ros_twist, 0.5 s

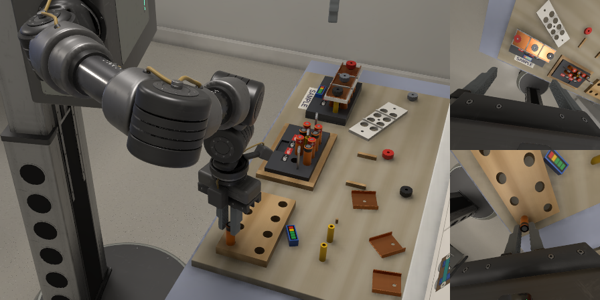R 384 -317 85, 0 -1 -100, 89 -46 0, 17. L 546 271 277, 0 0 -100, 0 -100 0, 110. Base. Camera 526 -1225 949, -13 79 -60, 99 16 -1

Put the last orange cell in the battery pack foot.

right_twist: {linear: {x: 0.002, y: 0.004, z: 0.045}, angular: {x: 0.00, y: 0.00, z: 0.00}}
right_gripper: {position: 0.012}
left_twist: {linear: {x: 0.000, y: 0.000, z: 0.000}, angular: {x: 0.00, y: 0.00, z: 0.00}}
left_gripper: {position: 0.110}
cmd_vel: {linear: {x: 0.000, y: 0.000}, angular: {z: 0.000}}
